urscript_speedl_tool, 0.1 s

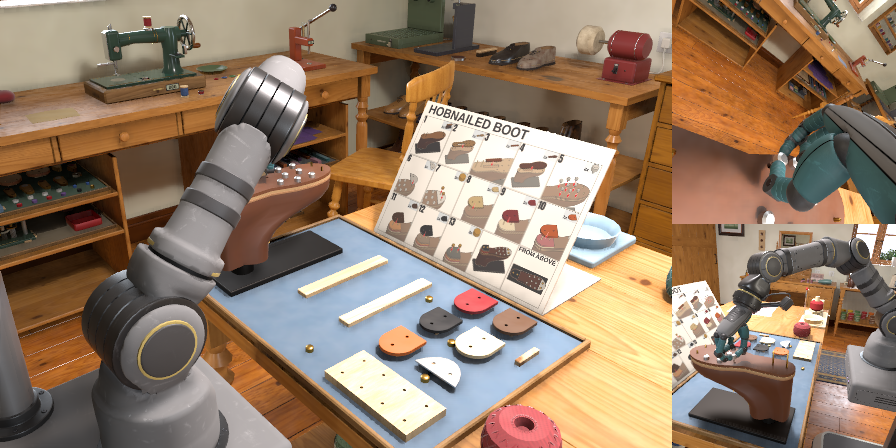R -130 420 1101, 0 100 0, -25 1 97, 2, tips 15 27 90, 15 48 91, 5 36 55. Base. Camera 609, 0 43 90, 100 1 0

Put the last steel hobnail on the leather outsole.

speedl(in_tool([0.000, -0.001, 0.022, 0.00, 0.00, 0.00]), a=5)
rq_move(254)
set_thumb([0.000, 0.000, 0.000])
set_index([0.000, 0.000, 0.000])
set_middle([0.000, 0.000, 0.000])
set_base([0.000, 0.000, 0.00])
